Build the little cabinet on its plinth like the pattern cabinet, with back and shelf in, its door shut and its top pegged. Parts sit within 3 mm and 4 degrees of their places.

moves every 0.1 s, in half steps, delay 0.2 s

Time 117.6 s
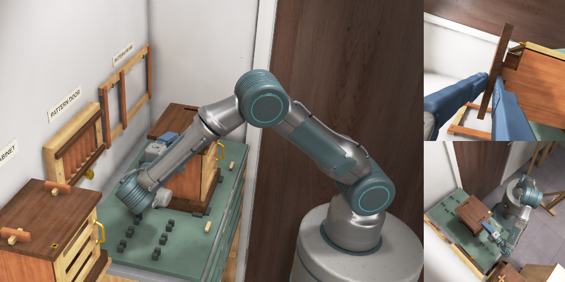C531 R484680539531499595500600501013e537618489

R504508499
R504508499
R504506499
R504506501
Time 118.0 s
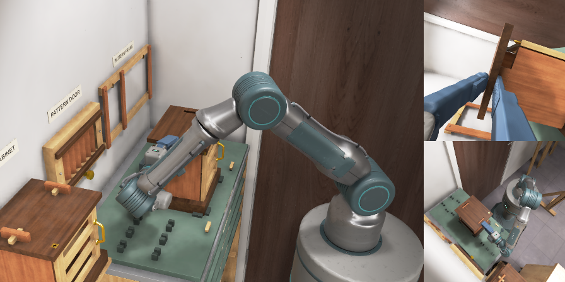C531 R484682539530499595501600501013e536620489

R504506501
R502508501
R502508501
R504506501
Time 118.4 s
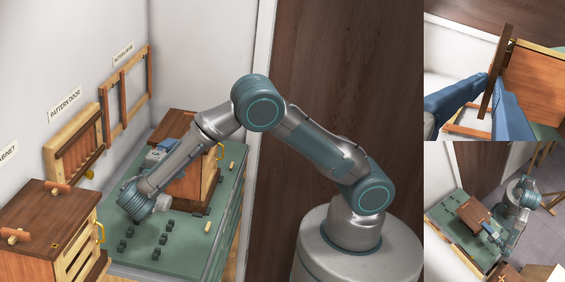C531 R484685539530499595501600501013e535621488

R504506501
R504506499
R504506499
R504506501
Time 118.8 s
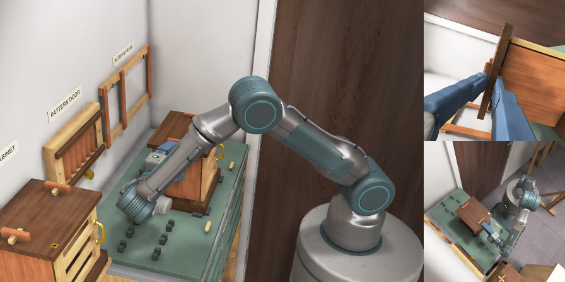C531 R484687539530499595501600501013e534622488

R504504501
hold
R503496501
hold
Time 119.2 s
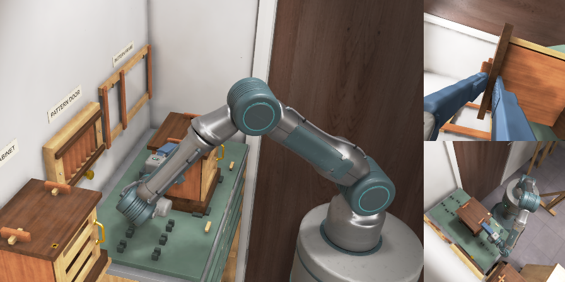C531 R484688539530499595500600501013e533623488

hold
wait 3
R504498501500500500510
R504498501498500501507
R504498499500500500500
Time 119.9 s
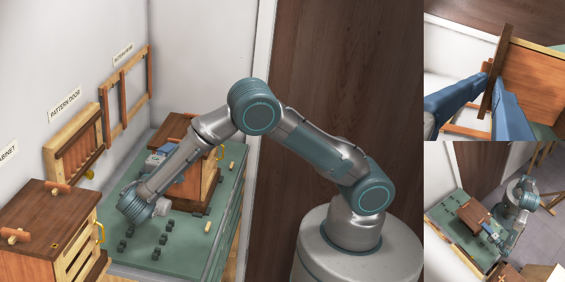C531 R484688539531499595500600501013e533623488

hold
hold
R503500501
R507502496
